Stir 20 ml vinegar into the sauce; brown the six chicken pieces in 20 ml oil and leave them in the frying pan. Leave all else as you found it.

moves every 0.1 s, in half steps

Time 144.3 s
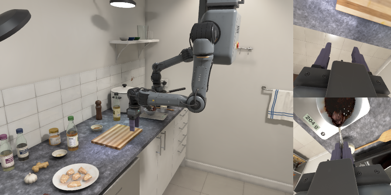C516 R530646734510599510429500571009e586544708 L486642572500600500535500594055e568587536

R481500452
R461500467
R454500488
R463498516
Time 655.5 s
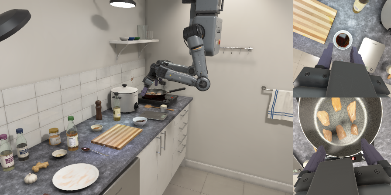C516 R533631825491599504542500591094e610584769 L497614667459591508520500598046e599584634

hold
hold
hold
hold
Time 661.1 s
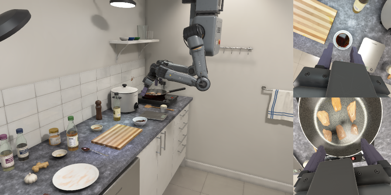C516 R533631825491599504542500591094e610584769 L497614667459591508520500598046e599584634

hold
hold
hold
hold
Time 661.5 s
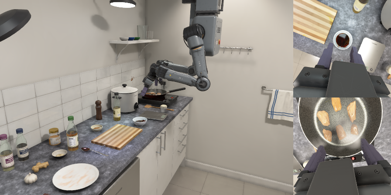C516 R533631825491599504542500591094e610584769 L497614667459591508520500598046e599584634

hold
hold
hold
hold
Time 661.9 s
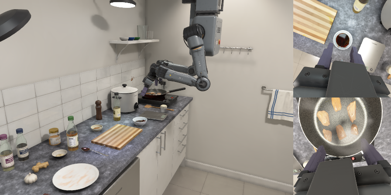C516 R533631825491599504542500591094e610584769 L497614667459591508520500598046e599584634

hold
hold
hold
hold
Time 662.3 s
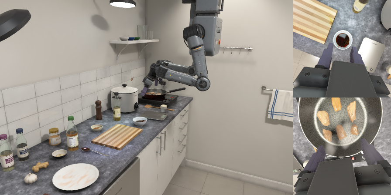C516 R533631825491599504542500591094e610584769 L497614667459591508520500598046e599584634

hold
hold
hold
hold
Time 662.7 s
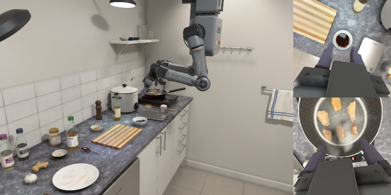C516 R533631825491599504542500591094e610584769 L497614667459591508520500598046e599584634

hold
hold
hold
hold
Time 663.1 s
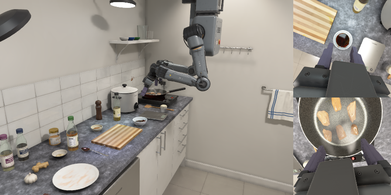C516 R533631825491599504542500591094e610584769 L497614667459591508520500598046e599584634

hold
hold
hold
hold
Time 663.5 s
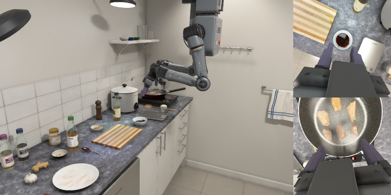C516 R533631825491599504542500591094e610584769 L497614667459591508520500598046e599584634

hold
hold
hold
hold
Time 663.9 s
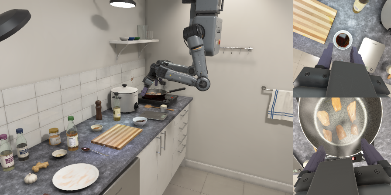C516 R533631825491599504542500591094e610584769 L497614667459591508520500598046e599584634

hold
hold
hold
hold
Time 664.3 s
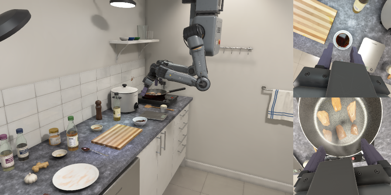C516 R533631825491599504542500591094e610584769 L497614667459591508520500598046e599584634

hold
hold
hold
hold
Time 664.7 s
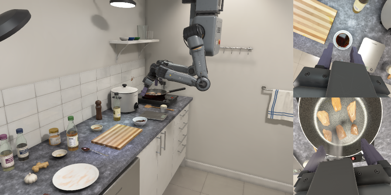C516 R533631825491599504542500591094e610584769 L497614667459591508520500598046e599584634

hold
hold
hold
hold
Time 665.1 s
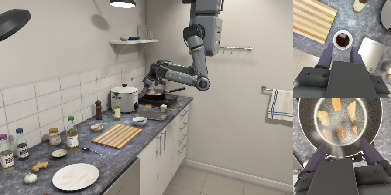C516 R533631825491599504542500591094e610584769 L497614667459591508520500598046e599584634

hold
hold
hold
hold
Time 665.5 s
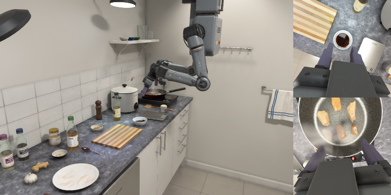C516 R533631825491599504542500591094e610584769 L497614667459591508520500598046e599584634

hold
hold
hold
hold
